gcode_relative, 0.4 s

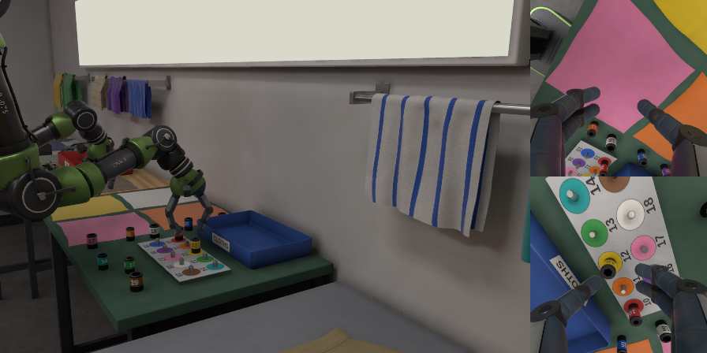R 538 -97 85, 0 0 -100, -94 34 0, 40, tips 0 -29 145, 12 28 147, -12 28 146. L 416 268 133, 0 0 -100, 85 53 0, 45, tips 0 32 145, 12 -30 147, -12 -30 147. Base. Camera 41 -1241 487, 53 82 -21, 84 -54 0

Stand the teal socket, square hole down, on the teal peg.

T1 G91 G1 X-70.8 Y13.7 Z2.0 A0.0 B-0.3 C1.5 S40.7
T2 G91 G1 X-0.3 Y0.0 Z0.2 A0.0 B0.0 C0.0 S45.3
